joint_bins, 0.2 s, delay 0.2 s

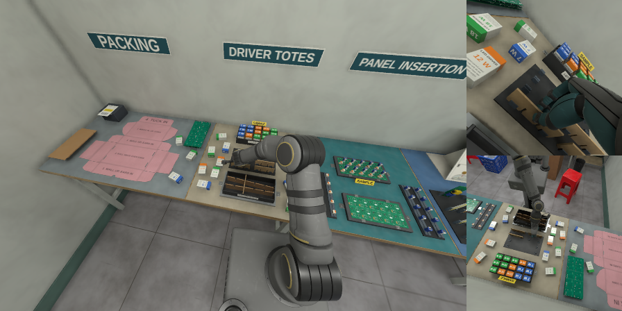R joints -7 49 23 101 81 -31 -67, 532 187 36, 0 0 -100, 100 -8 0, 0, tips 13 32 104, 18 44 105, 3 45 105. Torso joints 540. Base. Camera 15 168 752, 62 7 -78, 12 -99 0

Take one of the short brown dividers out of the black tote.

129 124 129 129 132 128 124 0 129 129 127 128 127 127 128 127 127 128 128 128 128
